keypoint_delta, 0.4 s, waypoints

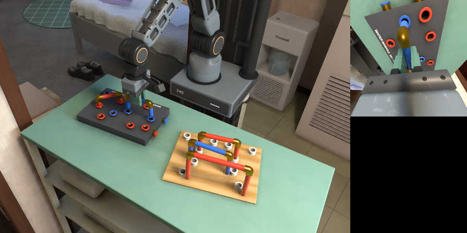R -111 650 823, 2 100 1, -44 2 -90, 14. Base. Camera 1623, 2 66 75, 100 -3 0

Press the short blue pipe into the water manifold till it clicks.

R504511503488501483500499507 B500500500
